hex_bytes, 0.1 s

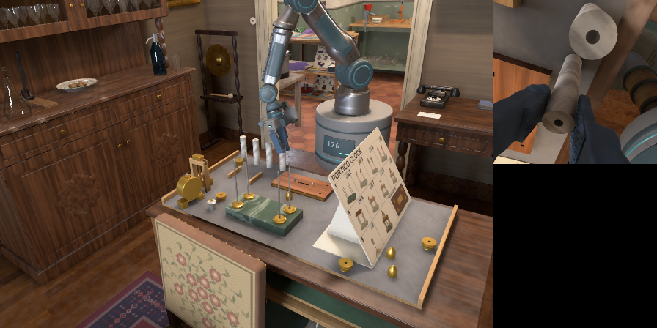R 126 681 1461, 25 96 -16, 56 -1 83, 26. Base. Camera 796, -3 45 89, 100 6 0

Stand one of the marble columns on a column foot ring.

7CE7EC771800800800FFF800800800
